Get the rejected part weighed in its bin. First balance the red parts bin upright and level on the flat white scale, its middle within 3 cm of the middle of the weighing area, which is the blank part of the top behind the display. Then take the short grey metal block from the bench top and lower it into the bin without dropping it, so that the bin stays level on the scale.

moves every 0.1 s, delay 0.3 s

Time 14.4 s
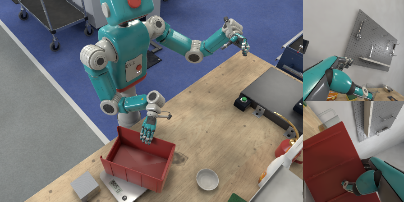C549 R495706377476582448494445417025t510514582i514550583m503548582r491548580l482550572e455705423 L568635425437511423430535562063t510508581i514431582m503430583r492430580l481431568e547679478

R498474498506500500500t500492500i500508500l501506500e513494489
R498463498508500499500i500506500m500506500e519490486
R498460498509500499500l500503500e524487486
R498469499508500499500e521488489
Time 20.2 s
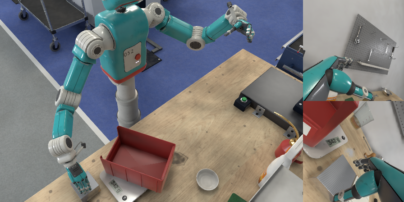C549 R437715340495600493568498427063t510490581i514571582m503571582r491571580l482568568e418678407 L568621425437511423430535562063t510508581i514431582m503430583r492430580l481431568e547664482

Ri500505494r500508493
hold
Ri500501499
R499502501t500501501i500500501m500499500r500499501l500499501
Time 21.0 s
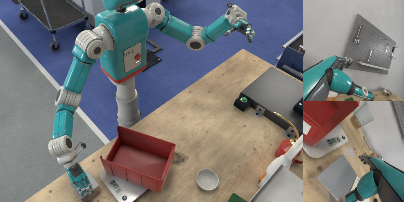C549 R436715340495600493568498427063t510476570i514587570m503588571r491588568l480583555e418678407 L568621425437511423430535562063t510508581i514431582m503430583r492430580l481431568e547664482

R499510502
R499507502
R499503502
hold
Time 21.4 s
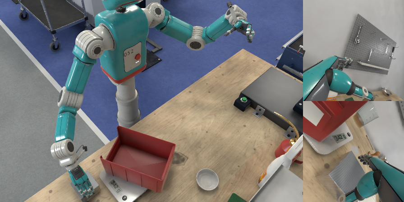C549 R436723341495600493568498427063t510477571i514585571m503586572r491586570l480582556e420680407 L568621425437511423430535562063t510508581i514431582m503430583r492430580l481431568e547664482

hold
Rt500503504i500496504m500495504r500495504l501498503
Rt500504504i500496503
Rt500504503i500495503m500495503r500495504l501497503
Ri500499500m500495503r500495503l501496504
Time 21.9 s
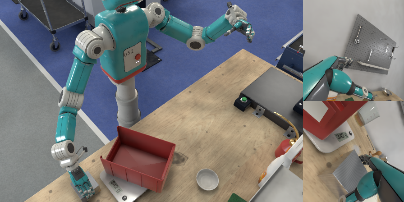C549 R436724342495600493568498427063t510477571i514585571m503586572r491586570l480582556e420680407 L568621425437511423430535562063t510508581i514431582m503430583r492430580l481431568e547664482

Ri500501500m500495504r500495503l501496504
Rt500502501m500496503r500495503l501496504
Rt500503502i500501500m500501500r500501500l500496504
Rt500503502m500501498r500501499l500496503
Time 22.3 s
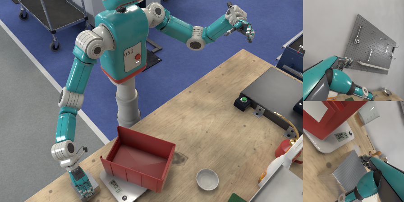C549 R436724341495600493568498427063t510481575i514582574m503579577r492579575l481578561e420680407 L568621425437511423430535562063t510508581i514431582m503430583r492430580l481431568e547664482

Rt500503502l500492505
Rt500503502
Rt500503501l500496503
Rt500502501
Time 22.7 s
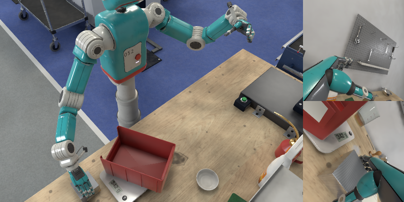C549 R436724341495600493568498427063t510484577i514584574m503580577r491580575l481572565e420680407 L568621425437511423430535562063t510508581i514431582m503430583r492430580l481431568e547664482

Rt500502501m500501500l500497502
Rl500496502
Rl500496502
Rt500501501
Rl500497502
Rt500502501
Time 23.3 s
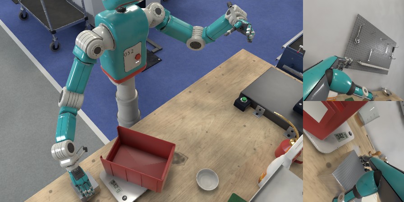C549 R436724341495600493568498427063t510488579i514584574m503580577r491580574l481570567e420680407 L568621425437511423430535562063t510508581i514431582m503430583r492430580l481431568e547664482

Rt500506502
Rt500517504i500491504m500496501r500499501l500504497
Rt501536501i500483507m500491502r500497502
Rt503552492i500475507m500486503r501493503l500503498
Rt503550490i500475507m500485503r501491503l500502498
Rt503546491i500475507m500484503r501490504
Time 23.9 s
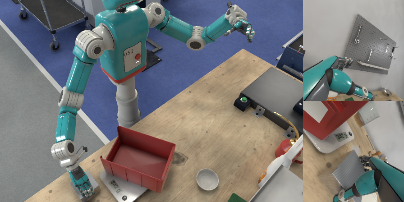C549 R436724342495600493568498427063t510492581i514582574m503580577r491580574l481570567e420680408 L568621425437511423430535562063t510508581i514431582m503430583r492430580l481431568e547664482

hold
Rr500491503
Rr500491503
R500499500
R500493500
R500488500
R499485501t500547490m501485502 L499499502
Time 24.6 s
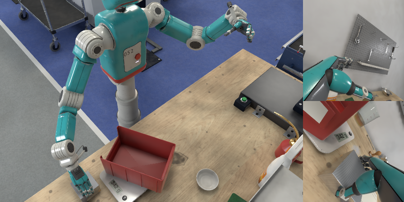C549 R436724342495600493568498427063t510498582i514579575m502579577r491579575l482572566e420680407 L568621425437511423430535562063t510508581i514431582m503430583r492430580l481431568e547664482

R499485503
R500487503
R501492502499500500500
hold
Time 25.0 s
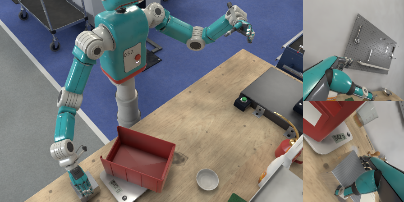C549 R436721341495600494568499427063t512498582i513580575m502579577r491579575l482572565e419680408 L568621424437511423430535562063t510508581i514431582m503430583r492430580l481431568e547664482

Rt498546490i500476506r501491503
hold
R500496502
R501487503500498500500
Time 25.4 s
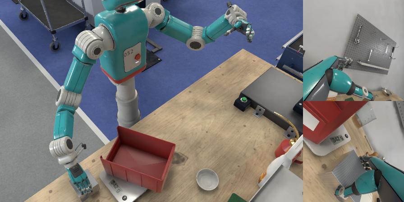C549 R436719341495600493568498427063t512498582i513580575m503579577r491579575l482572565e418679408 L568621425437511423430535562063t510508581i514431582m503430583r492430580l481431568e547664482

R503474503500494500500
R505461503499490500500
R506453504499488500500
R507448505500486500500
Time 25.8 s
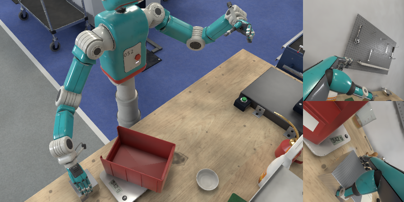C549 R436717341495600493569499427063t510498582i514579575m503579577r492579575l482573565e418679408 L568621425437511423430535562063t510508581i514431582m503430583r492430580l481431568e547664482

R507447505500486499500
R511451506500485499500
R517457508500484500500
R526469511500483500500
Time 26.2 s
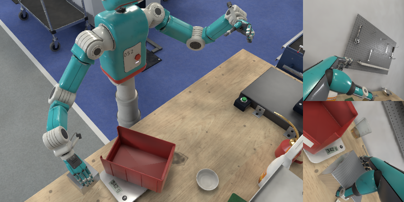C549 R439700342496600492580499440063t510498582i514579575m503579577r492579575l482573565e413674405 L568621425437511423430535562063t510508581i514431582m503430583r492430580l481431568e547664482

R533481513500483499500t501546490i500478506m501484503e512496487
R537491515500483499500
R540496516500483499500
R541497517500483500500
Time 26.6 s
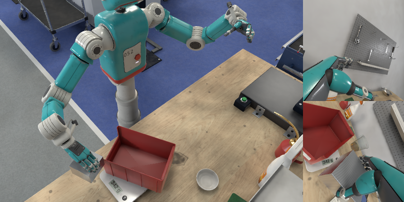C549 R446683345498600492592499460063t509498582i514579576m503579577r492579575l482573565e413667399 L568621425437511423430535562063t510508581i514431582m503430583r492430580l481431568e547664482

R540497517500484500500
R540497516500484499500
R541497516500483499500t502546490i499478506r500490504
R541501516500483499500
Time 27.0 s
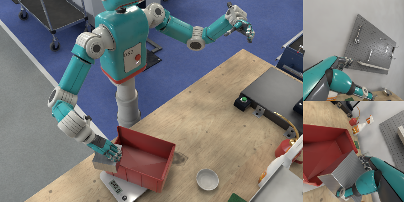C549 R463682350500600492599499484063t509498582i514579576m503579578r492579575l482573565e419668395 L568621425437511423430535562063t510508581i514431582m503430583r492430580l481431568e547664482

R539506516500484499500
R529517512500488499500
R516528508500494499500
R505535504
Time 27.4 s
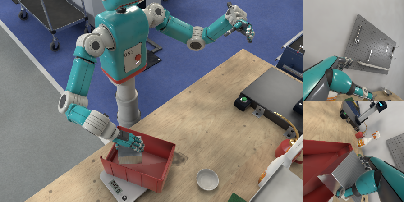C549 R478682356502600493600499505063t510498582i514579575m503579578r492579575l482573565e429668391 L568621425437511423430535562063t510508581i514431582m503430583r492430580l481431568e547664482

R500538503
R499538502
R499538502499499500500
R499533501t502546490m500483502r501489504
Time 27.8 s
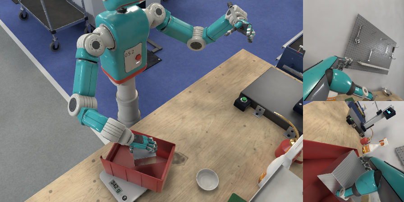C549 R489694359503600493598498520063t510498582i514579575m503579578r492579575l482573565e435672393 L568621425437511423430535562063t510508581i514431582m503430583r492430580l481431568e547664482

R499526502500500500500
R499517502
R499510502
R499506501
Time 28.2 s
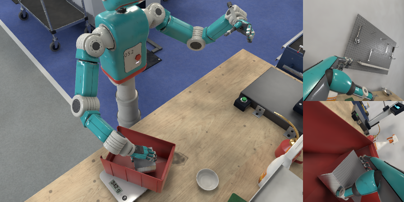C549 R489709359503600493598498521063t510498582i514579575m503579578r492579575l482573565e436677397 L568621425437511423430535562063t510508581i514431582m503430583r492430580l481431568e547664482

R499504502
R499501502
hold
hold
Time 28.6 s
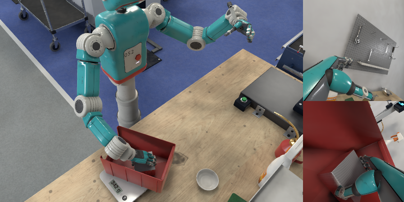C549 R488718359503600493598498520063t512498582i514579575m503578578r492578576l482573565e438678398 L568621425437511423430535562063t510508581i514431582m503430583r492430580l481431568e547664482

R499502501t499532498i500486505m500489502r501493503
Rt499507501i500497502m500498501r500498501
Rt500499499i500502499m500502499r500501499l500501499
Rt500497499i500503498m500504498r500503497l500503498
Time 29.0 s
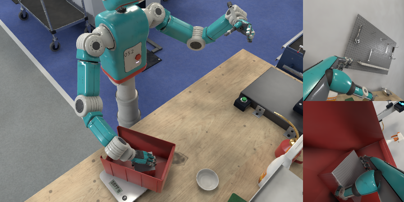C549 R488718360503600493598498520063t511498582i513579575m502578578r492578576l482573565e438678398 L568621425437511423430535562063t510508581i514431582m503430583r492430580l481431568e547664482

R499501501t500494498i500505496m500506495r500506496l500505495
Rt502485492i500505496m500505496r500506496l499508492
Rt499484490i501504497m500501499r500502498l499506495
Rt498490493i501499501
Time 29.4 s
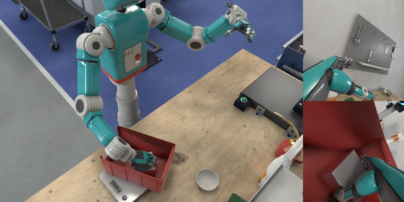C549 R489719360504600493598498520063t511494581i513582574m502581577r491580574l482573565e439678398 L568621425437511423430535562063t510508581i514431582m503430583r492430580l481431568e547664482

Ri500497503l499502497
Rt499500500i500497503
R499499501l500501499
Rl500500501
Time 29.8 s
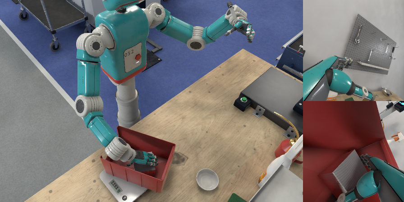C549 R489719360503600493598498520063t511478573i514587570m502584574r491584571l481579559e439678398 L568621425437511423430535562063t510508581i514431582m503430583r492430580l481431568e547664482

R500499501l500500501
hold
R500495502
R500482502
